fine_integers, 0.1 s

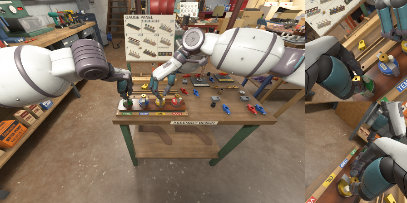R 689 -42 106, -1 4 -100, -20 98 4, 11, tips 21 42 153, 34 74 154, 9 74 154. L 686 131 105, 5 1 -100, -98 20 -5, 12, tips 22 -42 153, 34 -72 154, 9 -75 154. Base. Head 0 43. Camera 261 0 450, 73 0 -68, 0 -100 0
68916,-4237,10624,3155,-31160,-566,1101,2065,4222,15258,3366,7360,15408,862,7366,15402,68555,13063,10543,-19545,23954,-350,1179,2222,-4155,15273,3392,-7235,15420,921,-7513,15438,0,0,0,14,7501

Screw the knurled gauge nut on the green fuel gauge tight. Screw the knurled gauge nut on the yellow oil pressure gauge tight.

68762,-4204,10625,-2450,-31387,-844,7,2262,5044,15063,3299,7108,15336,861,7005,15214,68651,13195,10543,-15050,27179,-693,0,2179,-4935,15000,3292,-6835,15320,915,-7066,15232,-4,0,0,20,7505
